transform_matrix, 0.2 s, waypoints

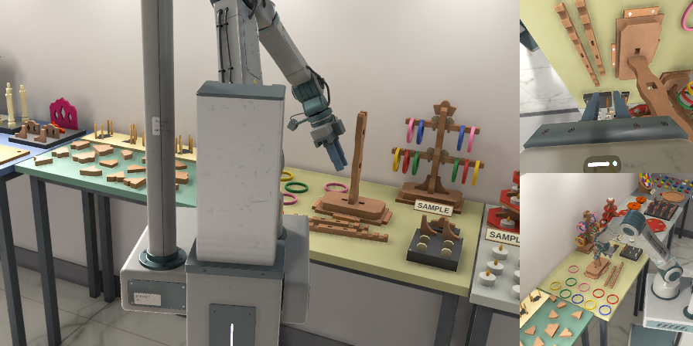R 429 -213 177, -13 -46 -88, 95 -32 3, 25. Base. Camera -1018 -86 692, 93 6 -36, 8 -100 4
matrix: 0.297 0.945 -0.133 0.429 0.828 -0.325 -0.458 -0.213 -0.476 0.026 -0.879 0.177; gripper: 0.025
base: 0.000 0.000 0.000

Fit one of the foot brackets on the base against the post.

matrix: 0.319 0.944 -0.084 0.397 0.891 -0.329 -0.313 -0.239 -0.323 0.025 -0.946 0.176
